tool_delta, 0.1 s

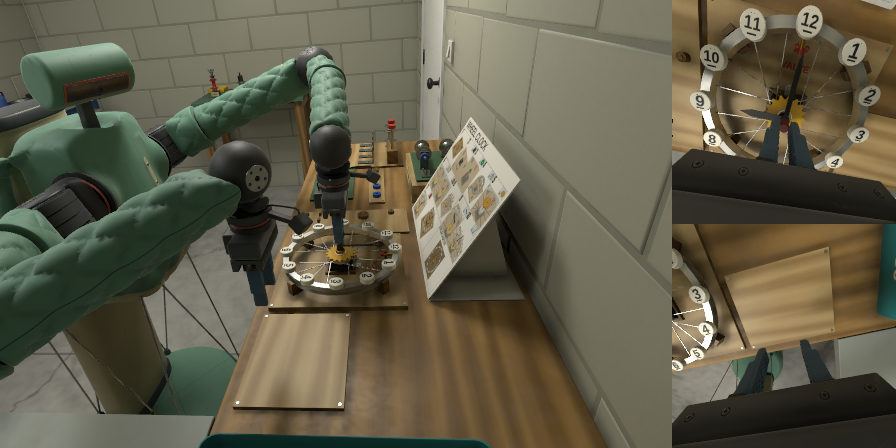R -154 415 554, 0 100 0, -8 0 -100, 45. L -33 471 806, 0 100 1, -8 1 -100, 13. Base. Camera 559, -4 48 88, 100 8 0

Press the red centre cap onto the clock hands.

R500500500 L501500501500500500487 B500500500
